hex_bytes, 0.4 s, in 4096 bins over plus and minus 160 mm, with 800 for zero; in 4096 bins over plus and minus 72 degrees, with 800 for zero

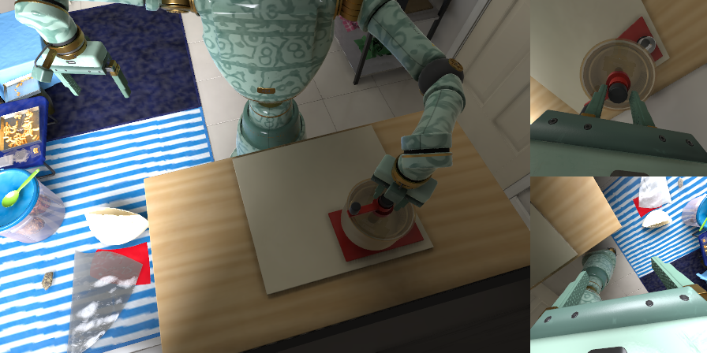R -394 565 517, 0 100 0, -100 0 8, 110. L 260 697 292, -1 100 -1, 81 0 -59, 41. Base. Camera 940, -3 89 45, 100 3 0

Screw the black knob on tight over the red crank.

80080080080080080000080B8098017FC7FB25AA1B800800800
